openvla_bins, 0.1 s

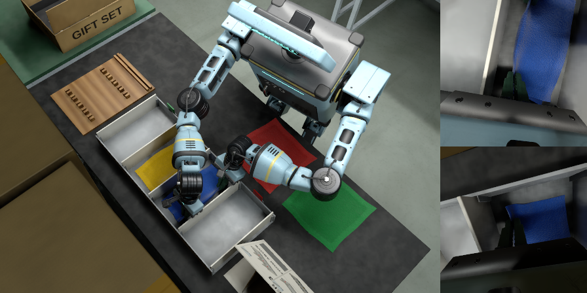R -126 246 1535, -15 60 78, -66 -65 38, 6. L 3 147 1584, -31 68 66, -66 -66 37, 4. Base. Camera 1479, 0 -50 -87

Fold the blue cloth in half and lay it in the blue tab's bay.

129 129 127 128 128 128 17 129 129 128 128 128 128 4 128 128 128
